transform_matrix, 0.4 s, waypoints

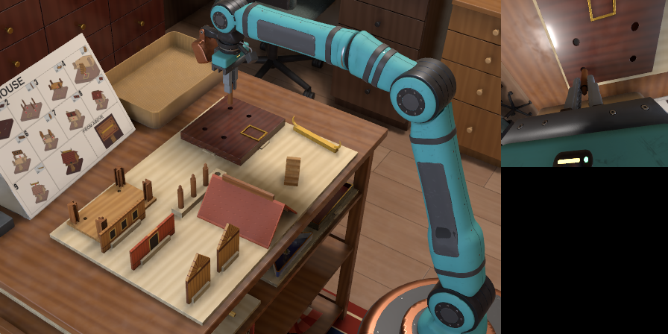R 821 -41 972, 0 0 -100, 0 100 0, 13. Base. Camera -159 1347 2116, 42 -64 -64, -83 -56 2
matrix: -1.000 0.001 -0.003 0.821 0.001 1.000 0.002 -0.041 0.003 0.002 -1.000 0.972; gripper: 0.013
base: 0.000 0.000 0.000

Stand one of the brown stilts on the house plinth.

matrix: -1.000 0.001 -0.002 0.823 0.001 1.000 -0.001 -0.046 0.002 -0.001 -1.000 0.961; gripper: 0.000
